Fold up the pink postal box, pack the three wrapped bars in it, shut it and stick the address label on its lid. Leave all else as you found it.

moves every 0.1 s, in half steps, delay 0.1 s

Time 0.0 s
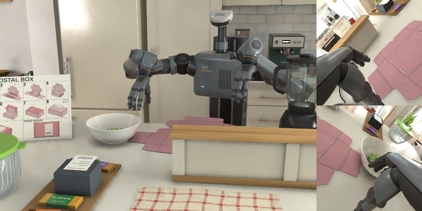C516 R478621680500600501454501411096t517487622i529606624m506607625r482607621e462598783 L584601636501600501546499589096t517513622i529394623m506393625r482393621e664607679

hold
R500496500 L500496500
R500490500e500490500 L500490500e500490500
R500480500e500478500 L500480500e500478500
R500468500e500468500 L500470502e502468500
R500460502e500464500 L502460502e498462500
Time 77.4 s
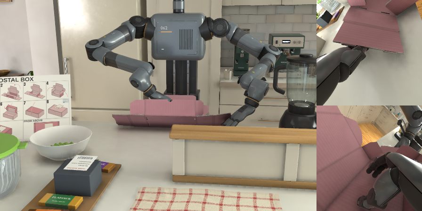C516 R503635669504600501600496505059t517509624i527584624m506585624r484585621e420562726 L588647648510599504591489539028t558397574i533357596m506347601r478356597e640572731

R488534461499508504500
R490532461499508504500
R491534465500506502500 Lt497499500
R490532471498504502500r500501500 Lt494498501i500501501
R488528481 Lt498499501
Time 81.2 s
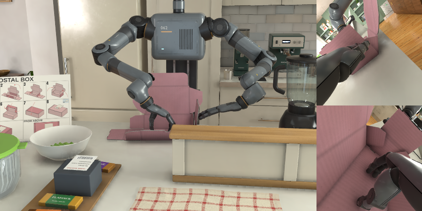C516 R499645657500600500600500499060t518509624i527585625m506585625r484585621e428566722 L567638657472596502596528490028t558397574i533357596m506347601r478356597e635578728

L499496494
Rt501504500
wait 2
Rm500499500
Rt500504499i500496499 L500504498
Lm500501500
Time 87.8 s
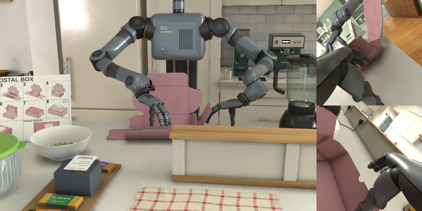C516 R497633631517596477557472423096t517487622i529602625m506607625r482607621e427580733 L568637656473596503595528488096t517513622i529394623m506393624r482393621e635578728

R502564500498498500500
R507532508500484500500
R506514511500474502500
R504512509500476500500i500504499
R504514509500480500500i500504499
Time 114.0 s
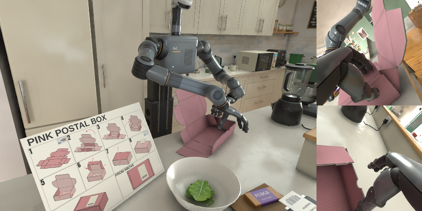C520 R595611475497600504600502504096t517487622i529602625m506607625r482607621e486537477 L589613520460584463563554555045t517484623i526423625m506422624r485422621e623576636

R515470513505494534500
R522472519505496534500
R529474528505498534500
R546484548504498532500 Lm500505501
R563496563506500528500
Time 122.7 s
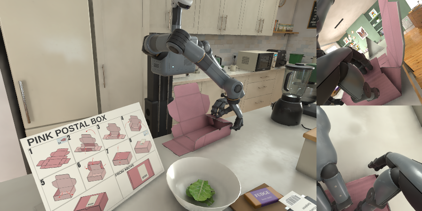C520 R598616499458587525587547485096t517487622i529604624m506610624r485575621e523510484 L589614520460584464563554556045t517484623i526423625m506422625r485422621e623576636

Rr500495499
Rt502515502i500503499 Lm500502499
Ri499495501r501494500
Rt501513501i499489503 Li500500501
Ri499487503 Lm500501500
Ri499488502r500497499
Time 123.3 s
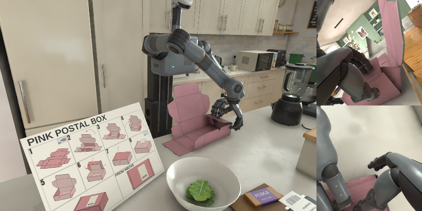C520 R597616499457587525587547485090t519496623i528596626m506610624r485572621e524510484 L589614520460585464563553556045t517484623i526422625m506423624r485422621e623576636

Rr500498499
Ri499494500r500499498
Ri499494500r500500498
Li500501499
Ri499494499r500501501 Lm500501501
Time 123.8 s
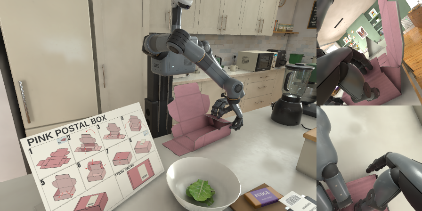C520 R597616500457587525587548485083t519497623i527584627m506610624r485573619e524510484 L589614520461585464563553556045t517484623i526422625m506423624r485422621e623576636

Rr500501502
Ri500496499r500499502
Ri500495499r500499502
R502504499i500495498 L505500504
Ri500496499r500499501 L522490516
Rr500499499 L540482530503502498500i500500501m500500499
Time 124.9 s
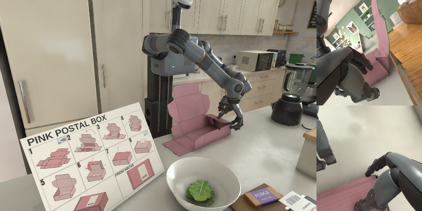C520 R598616500457587525587548485078t519498623i526573624m506610624r485576620e524510484 L608613538470592476573539557045t517484623i526423625m506422625r485422621e629565646

Ri500503501r500498501 L554540554513496485500
Ri500503501 L553546553512492486500e500470530
Ri500503501r500498500 L545542546509492488500
Ri500499500r500497500 L524524525505496494500
Rr500496500 L506508505
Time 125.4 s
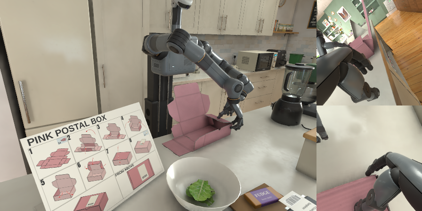C520 R598616500457587525587547485079t519498623i526577625m506610624r485574621e524510484 L620623551481597484573525563045t517484623i526423625m506422625r485422621e629558653

R499504498
hold
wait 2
L498498501
L497496502
L498498501
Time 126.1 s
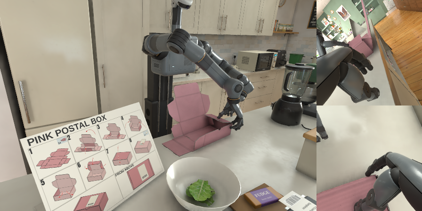C520 R598616500457587525587547485078t519498623i526575625m506610624r485574621e524510484 L620623551481597484573525563045t517484623i526423625m506422625r485422621e629558653

hold
hold
Lt501500500i500499500
Lt518492501i501487499m500494501r500499500
Lt544470492i503471496m500474502r499487501
Lt553449476i505450483m500451495r496461496
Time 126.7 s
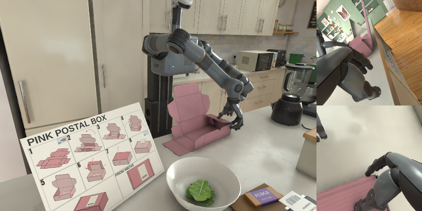C520 R598616500457587525587547485078t519498623i526575625m506610624r485574621e524510484 L620623551481597484573525563047t535477624i527411624m506415626r484420622e629558653

Lt536434460i505453479m500438480r495444484
Lt502437457m500450476r495454481
Lt487459471i502481485m500472481r497474484
Lt486481487i501490490m500490491r499490491
Lt490493497m500497496r499492492
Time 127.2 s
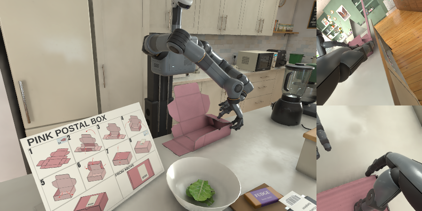C520 R598616500457587525587547485078t519498623i526575625m506610624r485574621e524510484 L620623551481597484573525563030t563400576i533359599m506349603r479361603e629558653

L494504505t495497498i500497496
L469522529502498499500i500498497m500499499
R497504502 L445540550500494497500t498499499
L434546558499494498500t498499500
R495504504r500500499 L431544555500494500500t499499500
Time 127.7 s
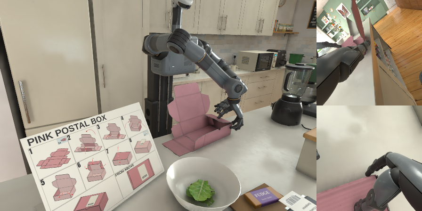C520 R598616500457587525587547485078t519498623i526575625m506610624r485573621e524510484 L610630560483597484572524566028t559397574i533360600m506347601r478356597e623556662

R497504502499498498500 L427540540500494500500
R497504502 L423534518500496500500t501500500
L423518485
R497504502 L424504457t499500500
Rr500498500 L429498446
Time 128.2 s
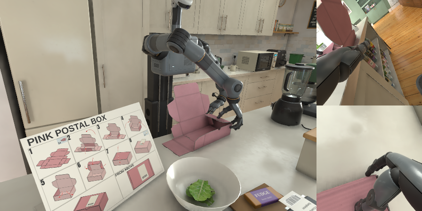C520 R597616500457587524587547485077t518499623i526575625m506610624r485575621e524509484 L587637560483597484570524568027t558397574i533360600m506347601r478356597e616561664

R495504504500498500500 L439494446502498499500
L475480451504498495500
R495504504 L510468457508500491500
R497504502500498497500i500499499 L523470465508500491500
R498504501i500498499 L522478473505500494500
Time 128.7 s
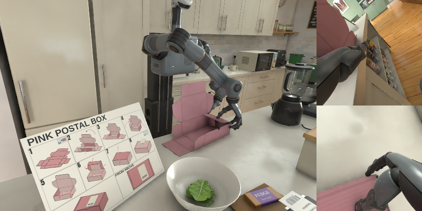C520 R597616501457587524587547487076t518499623i526575625m506610624r485574621e523509484 L585632548489599489571515569027t558397574i533360600m506347601r478357598e616571655

Ri500497499r500497500 L513486485503500498500r500499499
R497502502 L505494494r500499498
Rr500497501
Ri500499500
hold
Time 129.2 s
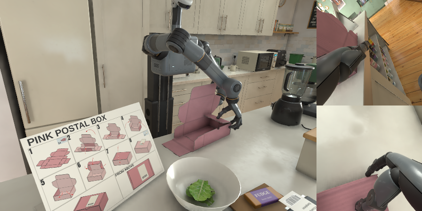C520 R597616501457587524588547487075t518500623i526574624m506610624r485573622e523509484 L586631547490599491571514569027t558397574i533360600m506347601r478358599e618571652

Lr500496496
R497504502500498500500i500501501r500501499
R495510504498492494500i500502501r500502498
R494516505495486486500r500504498
R492518506494482482500r500503498
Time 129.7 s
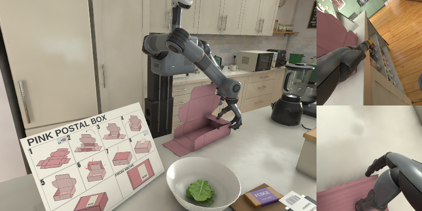C520 R596617501460590519590542491075t518501623i526575625m506610624r485574620e522509484 L586631547490599491571514569027t558397574i533360600m506347601r478356597e618571652

R491518504493482480500i500499500
R491520502494482479500r500499501e485498494
R492522503494482479500r500497502e484504492
R496516501498490487500r501493502
Rr501493502
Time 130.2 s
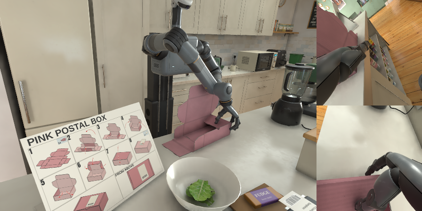C520 R595621502473596509596527503075t519500623i526574625m506610624r485575621e519509482 L586631547490599491571514569027t558397574i533360600m506347601r478355597e618571653

Rr501492501
Rr501492500
R500500500500500500500r501492498 L500500500500500500500
Rr500495497 Lr500499499
hold
Lr500500499
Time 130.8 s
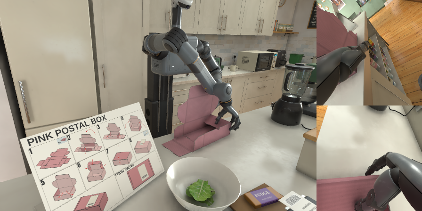C520 R596621501473596509596527503076t519500623i526574625m506610624r485571621e519509482 L586631547490599491572514568027t558397574i533359600m506347601r478355596e618571653

Rr500503500 Lr500499498
R498504501499498496500r500505500 Lr500500499
R494514502499490488500r499506500 L502500499500498500500
R491520502497484482500r500505500 L502500499500496500500r500500501
R491520502497486482500r500502500
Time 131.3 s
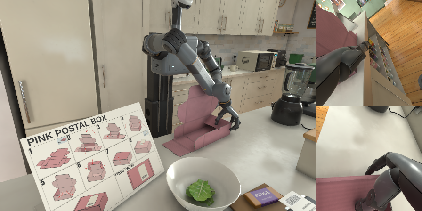C520 R595623502478597507597521507075t518500623i526574625m506610624r485577621e515512480 L586631547490599490571514569027t558397574i533359599m506347601r478356596e618571653

R494518499498488484500r500497501
R497514500499490486500 Lr500499499
R498512501499492488500 Lr500499499
hold
Lr500500499
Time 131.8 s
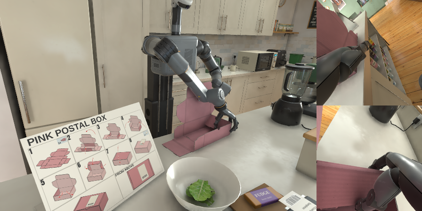C520 R595626501490599503598509516075t518501623i526574625m506610624r485577622e508521477 L586631547490599490571514569027t558397574i533359599m506347601r478356598e618571653

Lr500501500
Lr500500499
R498502501502496499500t499503501i499494500m500492501r501494499 Lr500499498
R500504500500490497500r501493499
R503504500500486497500i500498499 Lr500500499
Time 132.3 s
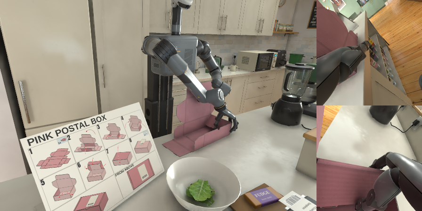C520 R595626501491600504598508518072t518501623i526573625m506607624r485576622e508520478 L586631547490599490571514569027t558397574i533359599m506347601r478356597e618571653

R503502500500484497500t499501500i500500499m500495500r501494499
R503502500499484496500t499500500m500496500r501494500
R503502500499484496500m500496500 Lr500499500
R503502500500484497500m500495500r500495500
R503502500500484497500m500495500r501494499 Lr500499499
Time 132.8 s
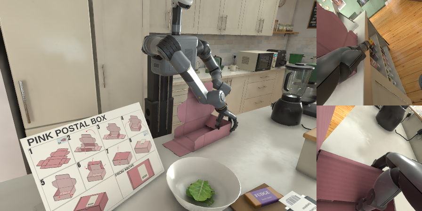C520 R596627501494600502595505532069t517500624i526572625m506599625r485569622e514514480 L586631547490599490571514569027t558397574i533359599m506347601r478356597e618571653

R504502499499484496500m500495500r501494499 Lr500499500
R504502499499484496500m500495500r501494500
R503500498499482496500m500495500r500495500 Lr500499499
R503500498499484496500m500495500r500495500 Li500496495r500501500
R504500499499484496500m500495500r501494499 Lr500503503
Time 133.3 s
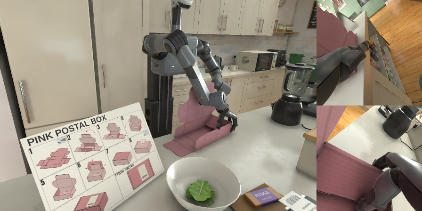C520 R597627500498600501589502546065t517500624i526572624m506591625r486563622e522510483 L586631547490599490571514569027t558397574i533359599m506347601r478356598e618571653

R504502499500484497500m500495500r501493499 Li500498497r500498497
R502502499499486498500m500495500 Li500498497
R499502506499492498500m500495500r501494500 Li500498497r500495493
R497502510500496500500m500495500r501494500 Li500498497r500496493
R494504512500496500500t500501500m500495500r501494499 Lr500496494
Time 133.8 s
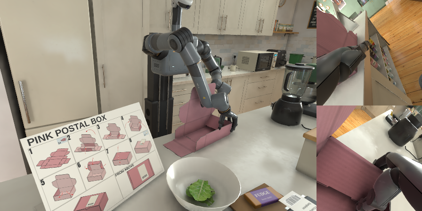C520 R598627501500600500583500556061t517500624i526572624m506583625r487556622e526508486 L586631547490599490571514569028t558397574i533358598m506347601r478358600e617571653

R492506513500496500500t500501500m500495500 L500498497r500496493
R492508513501496502500m500495500 Li500498497r500496493
R492508516503496500500m500495500 Li500497496r500496493
R491508517503496500500m500495500 Lr500497493
R489510518501496502500m500495500 Lr500497493
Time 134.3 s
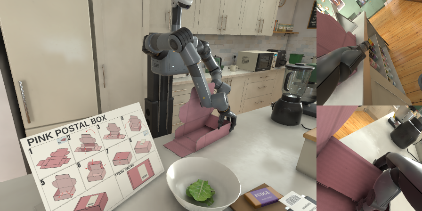C520 R597628502501600500581500559059t516499623i526572624m506576625r487554621e526509486 L585631547490599490572514568028t558397574i533359599m506347601r478356598e618571653

R489510521501496502500m500495500r500498500 Lr500498493
R489510521m500495500 Li500498497r500500497
R491510517m500495500 Lr500499498
Rm500495500
Rm500495500 Lr500500501
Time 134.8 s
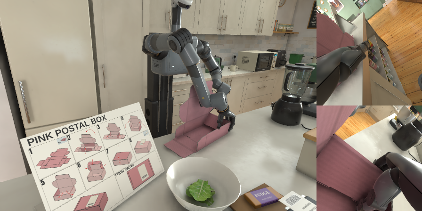C520 R597628504501600499580500560055t516499623i526572624m506569625r487553621e525509485 L585631548490599490573514567028t558397574i533359599m506347601r478353591e618571653

Rm500495500 Li500497496r500500502
Rm500494500 Lr500501503
Rt501514501i500494499m500497498r499511500
Rt502530499i499487497m500494497 Lr500501503
Rt503543494i498480494m500490494 Li500498497r500501503
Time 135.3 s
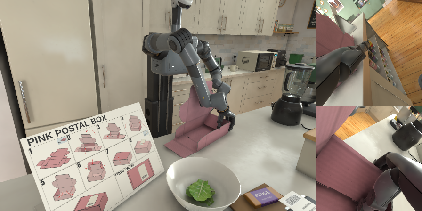C520 R597628504501600499580500560048t516503624i526570624m506566625r487554620e525509485 L585631547490599489573514566028t558397574i533359599m506347601r478353593e618571653

Rt502533494m500486494r500505501 Li500497496r500502503
Rt502530490i498478494m500475493r500500501 Li500497497r500501502
Rr501492500 Li500497496r501502503
Ri498479494r501489499
Rm500478491 Li500500499r501503504
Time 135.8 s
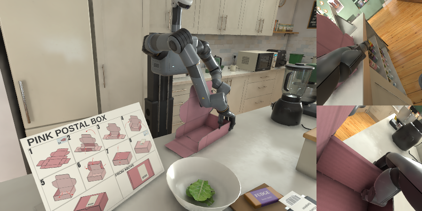C520 R597628505501600500580500560018t517526623i525559624m506561626r487554620e525509485 L585630548490599489574514566029t558397574i533357596m506347601r478354594e618571653

Li500501501
R489506508501498502500t501522492r500498500 Lr501504505
Rt503526489i498479492m500481493r500499500
Rr500499500 Lr501505505
L511504504r501505505
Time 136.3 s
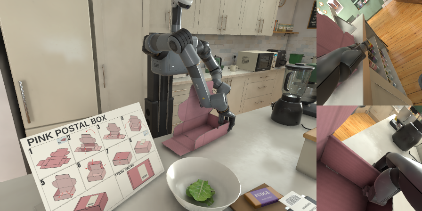C520 R597628504501600500580499561003t518534621i524553623m506554625r487547619e526509485 L584630548490599489574515565028t558397574i533357596m506347601r478354595e618571653

Rt503526489i498480491r500499500 L507506530501484504500r501505505
L513506550499482506500
Ri498480490r500502501 L536502563502482503500r501504504
L558500566504488502500r500500501
L572498558503492500500r500497498e513428538
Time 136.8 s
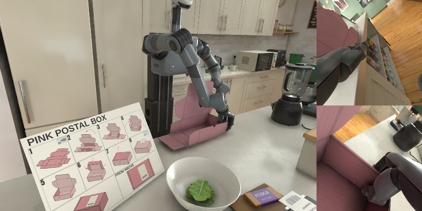C520 R596628506501600500579499561003t519532621i524551624m506551625r488544618e525509485 L590631559489599488568516572028t558397574i533357596m506347601r479360601e618558665

L577498532501496502500r500496497e515452519
L571496481496502505500
Rt501528487m500486493r500504502 L565494440492508509500r500498497
L562494423488508511500
L549494432490506510500
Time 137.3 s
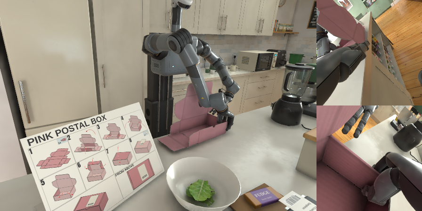C520 R596628506501600500579499561003t519532621i524551624m506551625r488544618e525509485 L609630557484597484568523570028t558397574i533357596m506347601r478356598e624558659

L525496466r500499498
L507498492498502501500
L498500501
R499506498
hold
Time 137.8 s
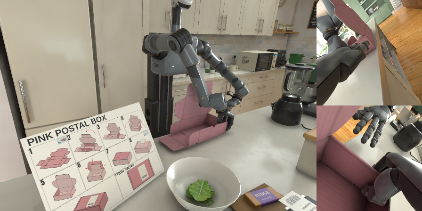C520 R596628506501600500579499561003t519532621i524551624m506551625r488544618e525509485 L614629550480596480569528567028t558397574i533357596m506347601r478358600e625561655

Lr500499498
Rr500504503 Lt507505503i500503504m500501502
Lt522527517i498512513m500510509r500504503
Lt518557535i497524521m500526518r501510508
Lt489583545i496532522m500535519r502523515
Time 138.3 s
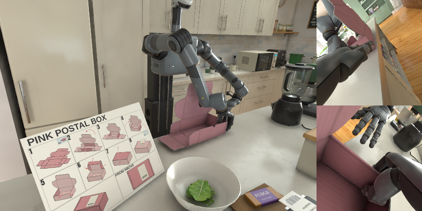C520 R596628506501600500579499561003t519532621i524551624m506551625r488544619e525509485 L614629550480596480569528567040t577419588i532368608m506357611r479365607e625561655

Lt443592535m500532514r503526514
Lt446565518i498515508m500520507r502521509
L502500499t459537501m500512502
Lt484515496r500505501
Rt500526489 L502498496t487509497
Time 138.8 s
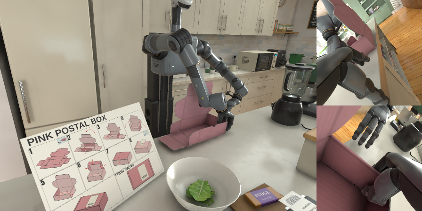C520 R596628506501600500579499561003t519532621i524551624m506551626r488544619e525510485 L613629550480596481568528567096t526509623i529395624m506392625r482392621e625561655

Rt499519493i499485492m500488494 L487480480498502501500t490507497
Rt498514495i499487494m500489495r500505503 L465454461497506502500t489506497
Rt497511496i499489495m500490495r500506503 L454442450494508502500t489501499
Rt497510497i499491496m500492496 L448442452495508504500t499499500
Rt497509497i500494497m500494497r500502501 L446456456498506504500t502497501
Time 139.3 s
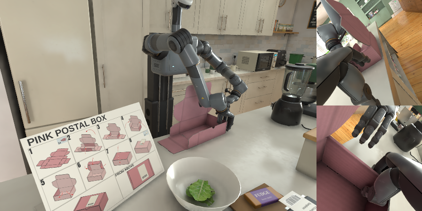C520 R596628506501600500579499561004t518529622i524550623m506549625r487549622e525510485 L604618541477595479571531564096t513516620i529396624m506393624r482393621e627563650

Rt498508498r500496498 L449474459
Ri500495498 L453492465498502501500t502498501
Rm500495498 L461504472
Rr500498499 L474514482498500501500i500498499
Rt499508498i500496498r500499500 L490520493i500497499
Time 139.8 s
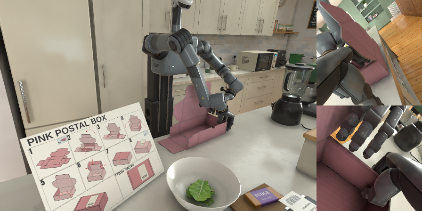C520 R596629506500600500579499561005t517528622i524550623m506549625r487548621e525510485 L593616532475595479571532562096t517513622i529396624m506393624r482393621e628568643

L499524498i500498499
L502524499
L501520502m500502501
hold
Lm500504501
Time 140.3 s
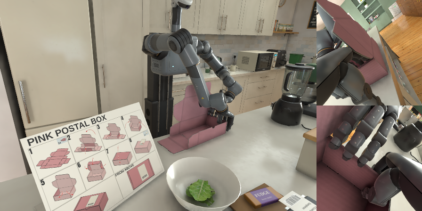C520 R596629506501600500579499561005t517528622i524550623m506549625r487548621e525510485 L592620532475594477571534562096t517513622i529392622m506390624r482390620e626570643

L504508502i500503501m500505501r500504501
Lm500505501r501505502
Li500504501r501506502
Lm500504501
Li500503501r501506502
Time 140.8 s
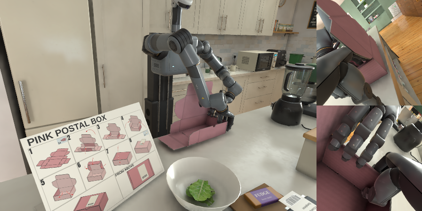C520 R596629506500600500579499561005t517529622i524550623m506549625r487548622e525510485 L592620532475594478571534562096t517513622i529394623m506393625r482391621e626570642

Li500503501m500503501
Rt500507499r500499500 Li500504501
L504508502i499505501r501506501
L504512502i499507502
L501514502i499509503m500501500
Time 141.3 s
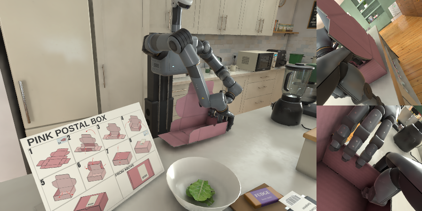C520 R596629506500600500579500561005t517529622i524551623m506549625r487549622e525510485 L592621532475594478571533562096t517512622i529397623m506396625r482394621e626570642

L501510502i499509503m500498499
Li499509503
Li499508502r500502501
Rt501507498r500499499 Li499508502m500499500r500501501
Lm500499500r500497500
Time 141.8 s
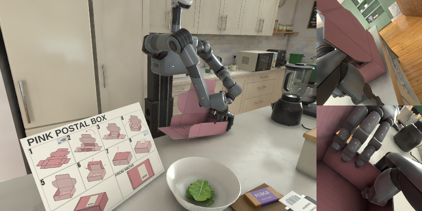C520 R596629506500600500579500561005t517529622i524551623m506549625r487549622e525510485 L592621532475594478571534562096t517512622i528400625m506393625r482397622e626570642

Lr500496499
hold
hold
L504506502
Rr500500501
hold
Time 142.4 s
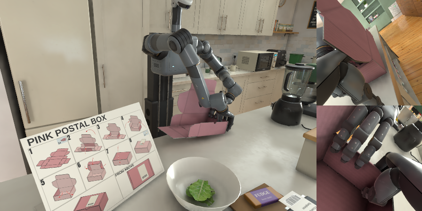C520 R596629506500600500579500561005t517529622i524551623m506549625r487549622e525510485 L592621532475594478571533562096t517512622i528400625m506393625r482393621e626570642

hold
Rr500497498
Li499505501
hold
hold
hold
hold
Rt501507498r500499500
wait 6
Li499505501
hold
Rm500494497r500500499
Li499506501
hold
hold
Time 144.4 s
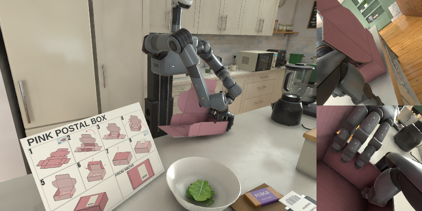C520 R596629506500600500579500561005t518529622i524551623m506549625r487549621e525510485 L592621532475594478571533562096t517512622i528402625m506393625r482393621e626570642

Rt502508499r500501501 Li499507502
hold
Rt501507499r500497499
Li499505501
hold
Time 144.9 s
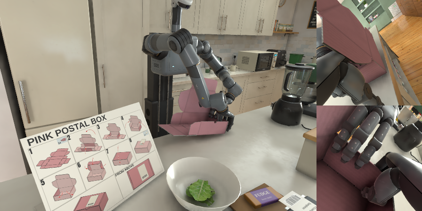C520 R596629506500600500579500561005t518529622i524551623m506549625r487548621e525510485 L592621532475594478571533562096t517512622i528403626m506393625r482393621e626570642

Rr500499499 Li500503500
hold
Li500502500
hold
hold
Rr500500501 Li500503501
hold
hold
Li499505501
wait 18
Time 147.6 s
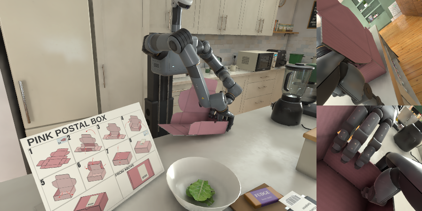C520 R596629506500600500579500561005t518529622i524551624m506549625r487549622e525509485 L592622532475594479571533562096t517512622i528403626m506393625r482393621e626570642

hold
hold
hold
hold
hold
hold
hold
hold
Ri500495498r500497498
Li499505501
Rr500499499
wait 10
Ri500494498r500500501
Li499504501
hold
Ri500495498r500497498
Li500504501
Rt502516495i499490495m500491495 L502492499i500503501
Rt503525490i499485492m500489493r500497498 L500476493
Rt503526490m500489493r500498499 L499456488i500502500
Rt502529489i498482493m500490495r500497498 L499444488i500497499
